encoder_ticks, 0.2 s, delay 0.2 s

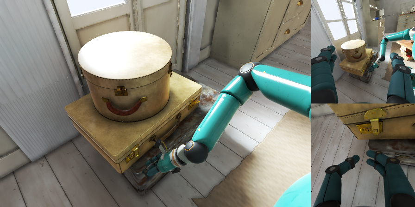R joints 108 55 -101 115 6 -52 -155, 568 -28 338, 58 39 -72, 27 -92 -29, 16, tips 0 -17 145, 12 16 147, -12 16 147. L joints 32 62 77 127 -44 74 -120, 400 306 846, 48 -88 -7, -87 -45 -21, 126, tips 0 75 145, 12 -74 147, -12 -74 147. Torso joints 71. Camera 260 187 1019, 55 -48 -68, -67 -74 -3
3280,2679,901,3359,2117,1455,280,16,0,-17,145,12,16,147,-12,16,147,2408,2756,2919,3497,1543,2887,683,126,0,75,145,12,-74,147,-12,-74,147,71

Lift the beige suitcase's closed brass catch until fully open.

3326,2626,861,3322,2192,1425,277,16,0,-17,145,12,16,147,-12,16,147,2408,2755,2919,3496,1543,2888,683,126,0,75,145,12,-74,147,-12,-74,147,71
